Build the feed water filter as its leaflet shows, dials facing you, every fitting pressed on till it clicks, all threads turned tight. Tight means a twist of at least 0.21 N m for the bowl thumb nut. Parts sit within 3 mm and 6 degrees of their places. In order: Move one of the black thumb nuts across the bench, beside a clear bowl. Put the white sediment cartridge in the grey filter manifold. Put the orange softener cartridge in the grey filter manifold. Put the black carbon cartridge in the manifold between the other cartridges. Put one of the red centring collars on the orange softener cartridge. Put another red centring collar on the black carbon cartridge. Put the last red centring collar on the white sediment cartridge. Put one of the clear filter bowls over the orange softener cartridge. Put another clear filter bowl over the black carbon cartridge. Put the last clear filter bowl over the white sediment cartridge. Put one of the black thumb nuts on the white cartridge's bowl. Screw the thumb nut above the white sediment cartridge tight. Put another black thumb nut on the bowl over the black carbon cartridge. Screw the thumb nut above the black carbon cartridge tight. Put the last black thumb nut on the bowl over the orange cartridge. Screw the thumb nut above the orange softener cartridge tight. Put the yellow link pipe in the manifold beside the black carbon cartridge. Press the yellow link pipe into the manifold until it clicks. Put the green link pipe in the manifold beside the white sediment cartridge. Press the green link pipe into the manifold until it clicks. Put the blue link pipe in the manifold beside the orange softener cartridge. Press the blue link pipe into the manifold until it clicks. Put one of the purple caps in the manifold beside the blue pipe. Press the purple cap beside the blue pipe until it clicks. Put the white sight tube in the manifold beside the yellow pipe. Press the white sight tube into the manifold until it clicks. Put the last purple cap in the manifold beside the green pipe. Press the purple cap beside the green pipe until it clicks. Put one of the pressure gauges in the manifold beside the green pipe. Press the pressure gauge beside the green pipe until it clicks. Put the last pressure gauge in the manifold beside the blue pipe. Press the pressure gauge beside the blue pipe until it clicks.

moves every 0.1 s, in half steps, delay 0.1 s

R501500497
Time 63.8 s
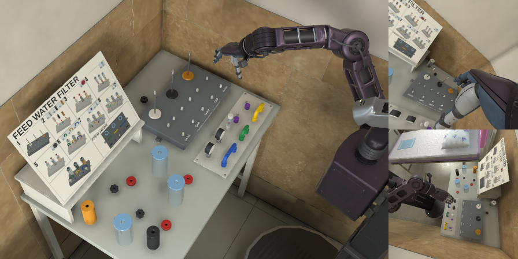C553 R547767509500600500426500567081t513490603i518589604m503590605r489590602l476588586e632729501

hold
Ri501500500r500491501l500498501
Rm501500500r500464495l502480506
Ri502500500m502500500r502446473l505455497
Rr502456456l506448473
Rl504466460
hold
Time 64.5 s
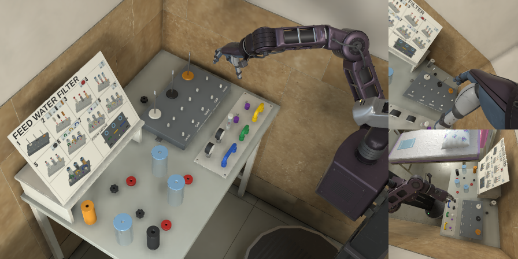C553 R547767509500600500426500567081t513490603i520589604m505590605r491537578l481543583e632729501

Rl500500488
Rr500500498l501500497
R499494498r500500498l501500498
R499480498e499482498
R500462496r500500498l500500499e500464500
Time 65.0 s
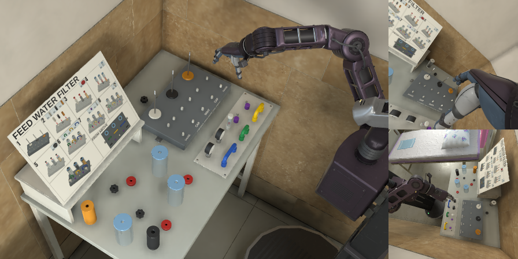C553 R547767509500600500426500567081t513489603i520589604m505590605r491533558l483532552e632729501

R500448496l500500499e500452500
R501444497e499452498
R501446497l500501499e499454498
R501452497r500501499e500456500
R499462498e501458502
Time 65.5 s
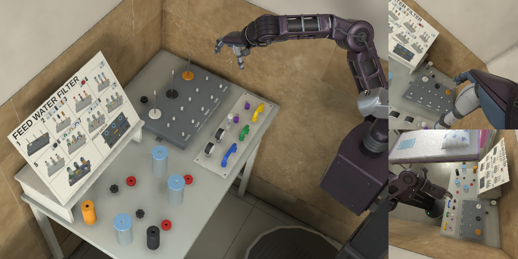C553 R547755509500600500426500567081t513489603i520589604m505590605r491533557l482532550e632718501

R499476498e501462502
Re501478502
R501498497
hold
hold
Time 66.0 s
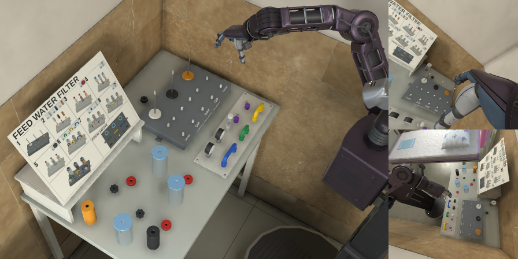C553 R547750509500600500426500567081t513489603i520589604m505590605r491534556l482533550e632711501

hold
R500498496
R499500494498500501500
R496504488492502502500
R493512479482506505500
R490518467470510507500e497506506
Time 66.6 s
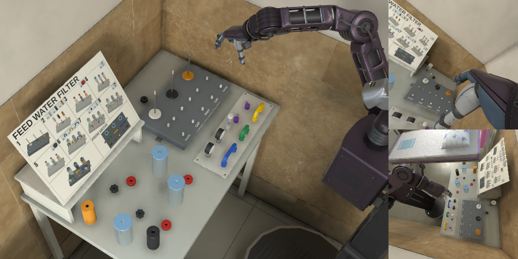C553 R547751508499600496427502568081t513489603i520589604m505590605r491534556l482533550e632712501

R487524453457512509500e497506506
R484526443446518510500e494510510
R481524433438524510500e494514514
R478518428426530509500e493516517
R475512423415538506500e491520518
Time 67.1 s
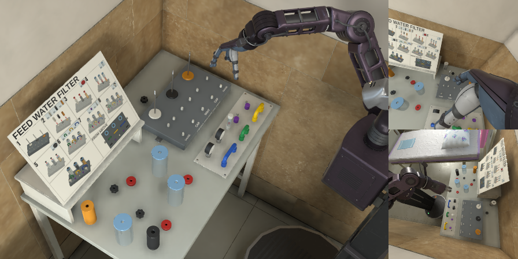C553 R542756493487588455437528573081t513489603i520589604m505590605r491534556l482533550e631714504

R473504422406546502500e492522520
R470494425396552496500e491524521
R468484435390558488500e491526523
R464478449382566481500e491528525
R462476466376570470500e491530525
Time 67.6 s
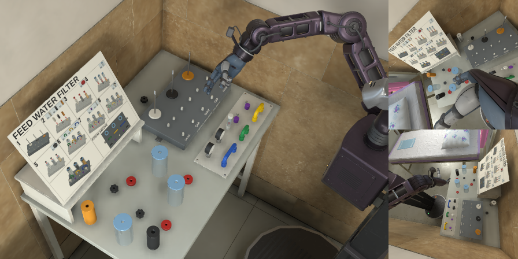C553 R533753473452519415472589535081t513489603i520589604m505590605r491534556l482533550e628721509

R460478487371572461500e491532525
R456484507366574450500e491536525
R457498525364574442500e492536524
R461516538360574435500e492536524
R468536546362572430500e494536523
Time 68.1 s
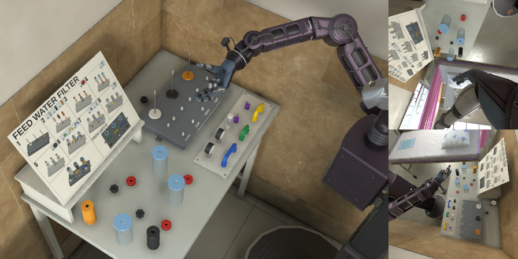C553 R521749477409478465503581442081t513489603i520589604m505590605r491534556l482533550e626727514

R477554550361570424500e494538523
R485572549362568421500e495538521
R495586539364566422500e497536520
R509598529368566420500
R521604523373566417500
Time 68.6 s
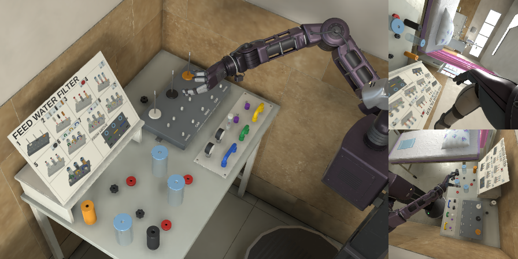C553 R517768491411541519470479407081t513489603i520589604m505590605r491534556l482533550e625736519

R536600522387570417500e506530520
R548580522416566425500e511526521
R554556526449556436500e517518520
R554534530473544449500e519504515
R552522530487536457500e517500511
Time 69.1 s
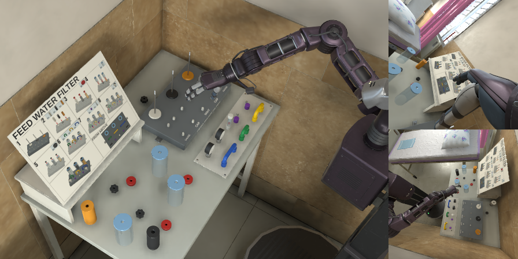C553 R529790497464593502411466469081t513489603i520589604m505590605r491534556l482533550e627743524

R549514524492532463500e514500510
R545510522496528466500e514502509
R541506517497524472500e510500506
R534506514498520479500e510502506
R528502510498514483500e507502505
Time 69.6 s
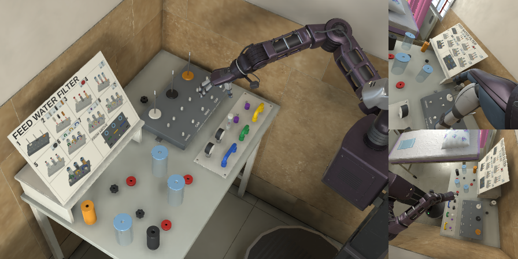C553 R542794504494600500400494496081t513489603i520589604m505590605r491534556l482533550e631744527

R521502505498508488500
R512500501501506493500
R504500498
hold
hold
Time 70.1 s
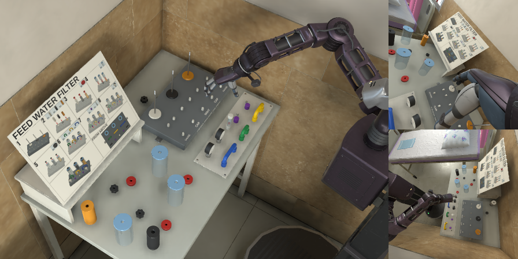C553 R545794505500600500400500501081t513489603i520589604m505590605r491534556l482533550e632743528

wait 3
R500498496
R501498493
hold
R500498496
hold
hold
B501500501
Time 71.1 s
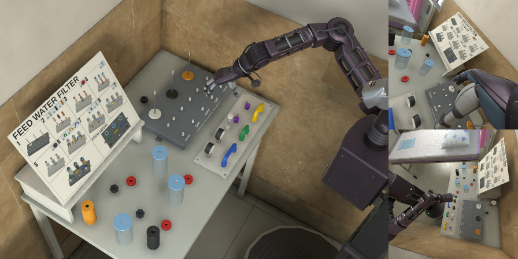C553 R545794505500600500400500501081t513489603i520589604m505590605r491534556l482533550e632743528

B504499507
B510498517
B518497529
B526496541
B532495551
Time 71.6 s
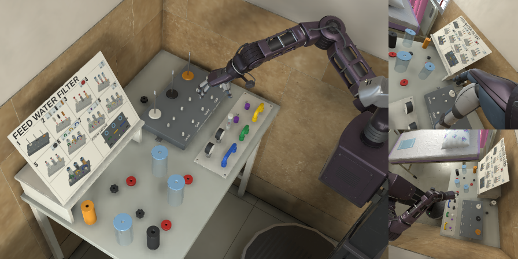C553 R538794502500600500400500495081t513489603i520589604m505590605r491534556l482533550e624743530

B537495560
B541495566
B545494573
B547494576
B549494579
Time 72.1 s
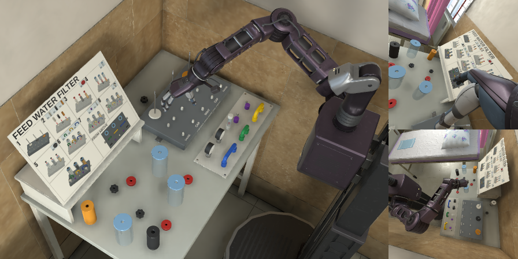C553 R507794488500600500404500471081t513489603i520589604m505590605r491534556l482533550e587743535

B549494579
B549494579
B546495574
B543495570
B539495563
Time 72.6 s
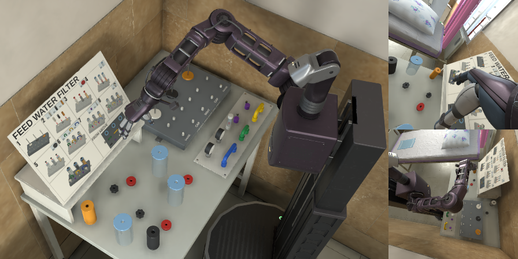C553 R476794462500600500416500445081t513489603i520589604m505590605r491534556l482533550e539743530

B534495555
B528496545
B521497535
B514498523
B507498511
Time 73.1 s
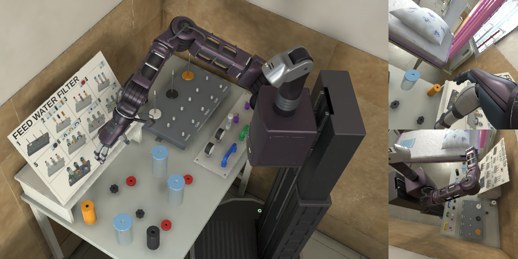C553 R461794442500600500427500432081t513489603i520589604m505590605r491534556l482533550e510743519

hold
hold
hold
hold
R513508521500494500500t500502501i500498501m500498500
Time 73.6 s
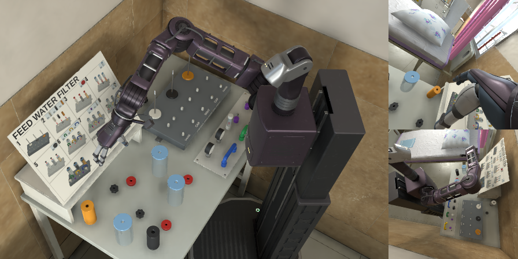C553 R461794441500600500428500431081t513489603i520589604m505590605r491534556l482533550e507743518

R527514550500486500500t500512501i500485501m500488500
R541520579500480500500i500486501
R546526595500478500500t500513500i500489500m500488500
R549530602500478500500t500511500i500492499m500488500e549528602
R546528604501478498500t500513500i500495500m500493499r500500499e556528598
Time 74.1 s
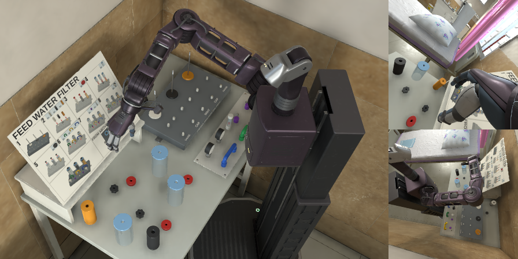C553 R469799458499600500438499422060t513503604i520574606m505576605r491534556l482533550e512747533

R542528604501480498500t500505500m500496500r500500499
R537528607502482499500t501514499i500494500m500494499
R530528609502484499500t500499500i500499500m500498500r500500501
R523526609501484498500m500499500r500500501
R519528610500486500500
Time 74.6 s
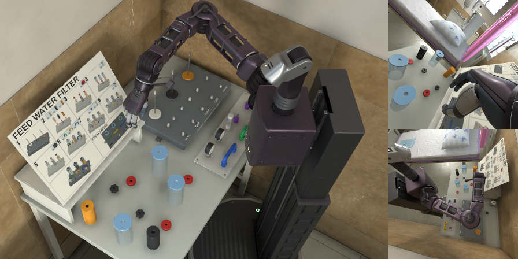C553 R478806485500600500451500413040t513515604i520567605m505567605r492534555l482533550e527756556

R513530610500488500500
R508534611502490501500e560526537
R503536609502490499500t500499500e550520528
R497538608502492501500e540518520
R495544605500494500500
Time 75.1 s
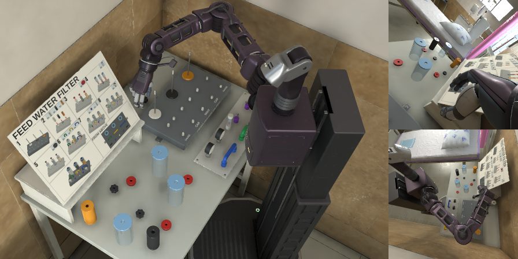C553 R480815514500600500460500408045t513511604i520569605m505568605r492534556l482533550e543765567

R494550603502494501500
R491556600
R490562597502496501500
R489570591
R489580578
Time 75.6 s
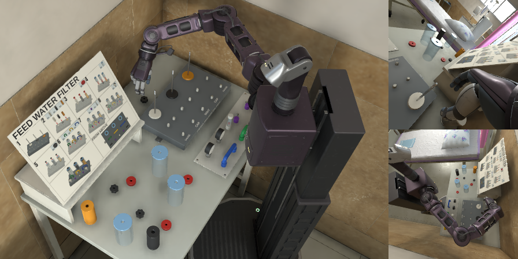C553 R477829540500600499464499407046t513510604i520569605m505568605r492534556l482533550e548770569

R490590568
R493598552502498501500e461534478
R494600540
R497586524
R501566511
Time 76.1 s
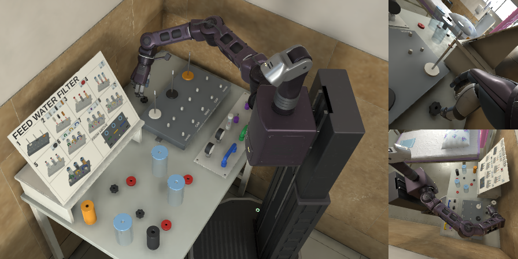C553 R475855555500600499465499406046t513510604i520569605m505568605r492534556l482533550e538781564

R501534502
hold
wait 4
R501498498
hold
R501498498
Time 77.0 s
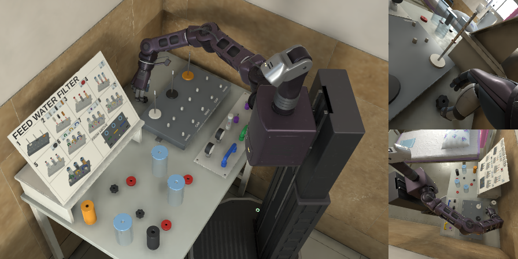C553 R475859556500600500465500406046t513510604i520569605m505568605r492534556l482533550e536784562

hold
R501498498
hold
R502506499
R502522501501502498500e498524491
R502534501e496534486
R502538501500502500500e498536485
R502526499
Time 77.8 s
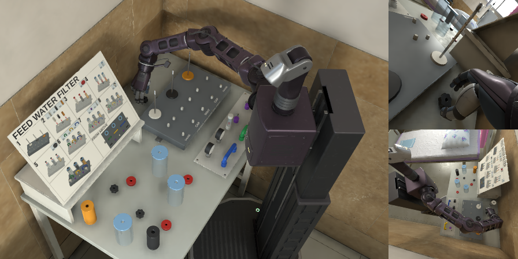C553 R475863556501600500464500407046t513510604i520569605m505568605r492534556l482533550e536788561

R502512499
hold
hold
hold
Rt500505500i500495500m500495500
hold
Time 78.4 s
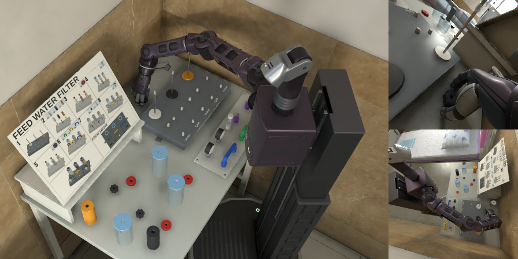C553 R475867557500600500463500407046t513510604i520569605m505568605r492534556l482533550e535791559

Rt500505500i500495500
Rt500504500i500495500m500496500
Rt500504500i500495500m500496500
Rt500504500i500495500m500496500
Rt500504500i500494500m500496500
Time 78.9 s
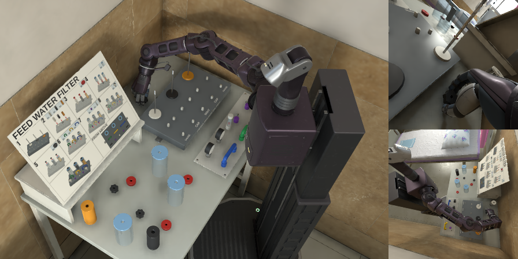C553 R475867557500600500463500407031t513517605i520560605m505561605r492534556l482533550e535791559

Rt500504500i500494500m500496500
Rt500499500i500499500m500496500
Rm500495500
Rt500507499i500496499m500499500r500500499
Rt501514497i499493498m500498499r500500497l500500498
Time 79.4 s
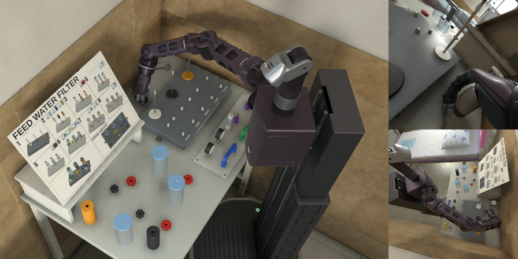C553 R475867557500600500463500407028t513517605i520557606m505556605r492534556l482533550e535791559

Rt501512498i499494499m500499499
Rt501511497m500497498l501500498
R501486496t501511497i499493498m500496498r500500498l501500498
R501464496r500500498
R503436497t501511498i499492498r500500498l500500498
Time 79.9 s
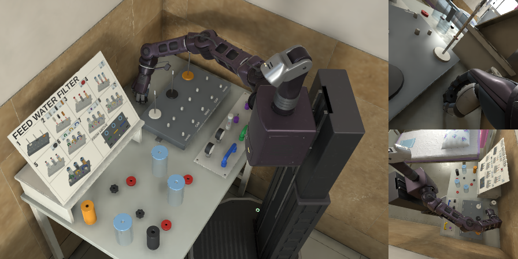C553 R475864556500600500463500407025t513520604i520557606m505557605r492534552l483533547e536789561

R506412495t501512498r500500498l500500498
R507398490m500496499r500500498
R509388484t501513497r500500498l500501498
R513386477i499491498m500495499r500501498
R519388470t502515496m500494498
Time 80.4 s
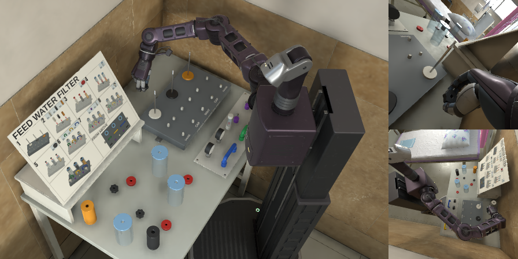C553 R476842554500600500463500407025t512520604i520557606m505557605r492533549l482534544e544779567

R527394460i499490497r500501499l500501499
R535406446r500501499
R544424430
R551448415
R554476405
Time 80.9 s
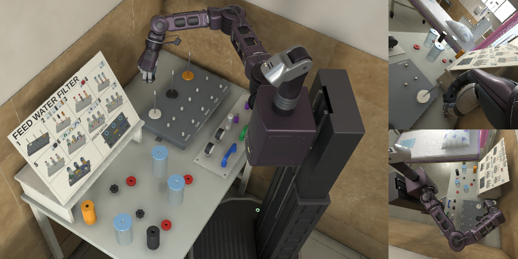C553 R485819542500600501463500407024t512520604i520556606m505557605r492535548l482535543e555771572

R551506400r499501499
R545534399
R536554402500498500500
R523568409e469508493
R511576416498498499500e452514486
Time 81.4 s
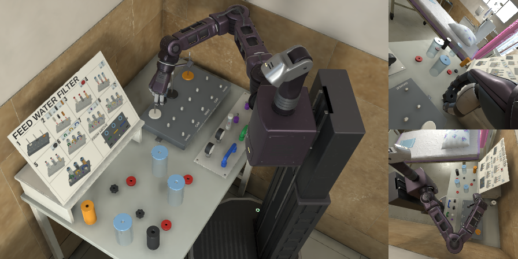C553 R496824518500600501464501407024t512520604i520556606m505557605r491536547l482535543e559772573

R500584423e443520481
R491594433e437532475
R488600444e438536471
R488604457
R490596470
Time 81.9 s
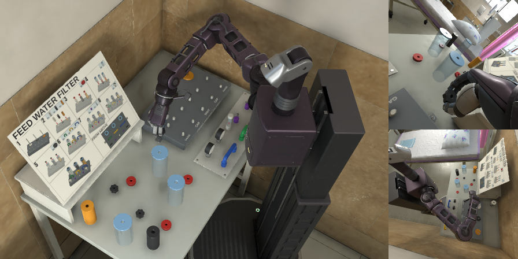C553 R495848501500600500465500406024t512520604i520556606m505557605r491536547l482535543e545778568

R494580484
R498552493
R501524498
hold
hold
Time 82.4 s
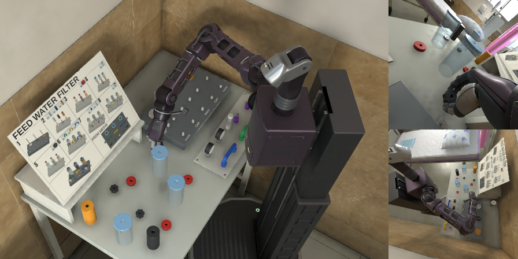C553 R494862498500600500465500407024t512520604i520556606m505557605r491536547l482535543e538785563

R500504500t503515496
R499508502
R499512502
R499514502
R500518500
R502518499
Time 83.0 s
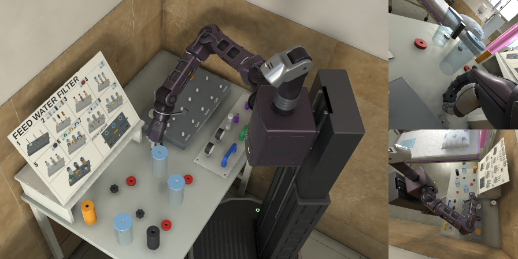C553 R493865498500600500464500407024t513520604i520556606m505557605r491536547l482535543e538787562

hold
R501504498
hold
hold
Rt501512497i499493498m500496499
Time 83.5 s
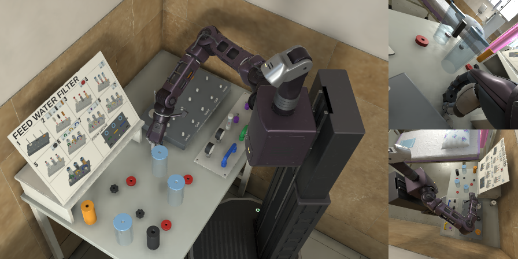C553 R493867498500600500464500407024t514520604i520556605m505556605r491536547l482535543e537788562

Rt500504500i500498500m500499500
Rt500499500i500501500m500501500
Rt500497500i500503500m500503500
R501500498t500495500i500505500m500505500
Rt500484499i500518499m500516500r500500503l501498502
Rt500488500i499515500r500499503l501498503
Rr500498506l500499505
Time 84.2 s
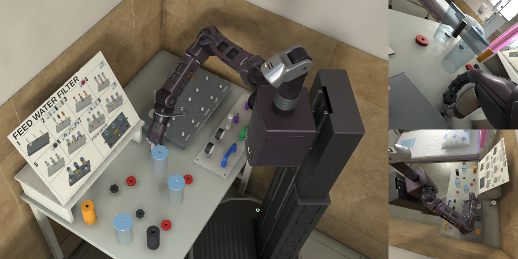C553 R493867498500600500464500407038t513513605i521564606m505563605r491536548l482535543e537788562

Rt499498500i499502500r500500503l500499503
Rr500500503
Rl500500501
Rr500500502l500500501
R502496499l501500501
R502480499l501500501
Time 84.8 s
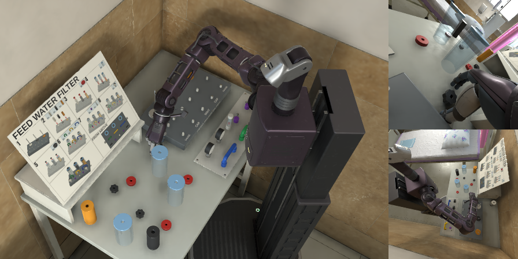C553 R493867498500600500464500407056t512505604i520573605m505574605r491535554l482533548e537788562

R501458498502504501500r500500501l501500501
R499434502502512501500l500500501
R500416506500520500500r500499501
R500406513500524500500e532454524
R500408515500524500500e535458523
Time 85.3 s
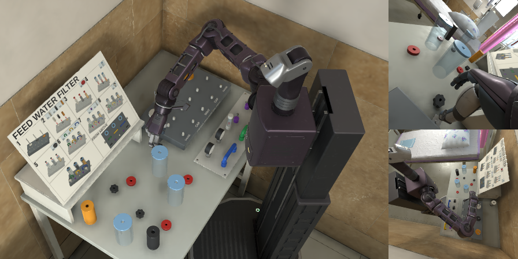C553 R493853499500600500456500410056t512505604i520573605m505574605r491534555l482533550e541783565

R500426513500518500500
R501448511500510500500
R501472504500504500500
R500490500
hold
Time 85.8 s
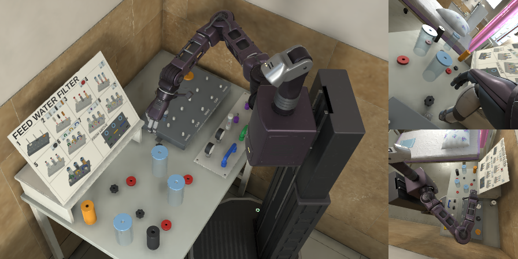C553 R493839502500600501446500416056t512505604i520573605m505574605r491534556l482533550e547776569

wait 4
R501502498
hold
hold
hold
B500502496
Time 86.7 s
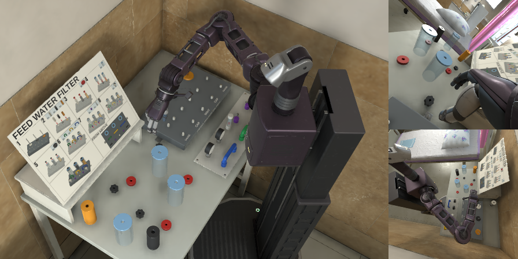C553 R493839503500600501446500416056t512505604i520573605m505574605r491534556l482533550e547776569

B501508484
B504517467
B506524451
B507530439
B508533433
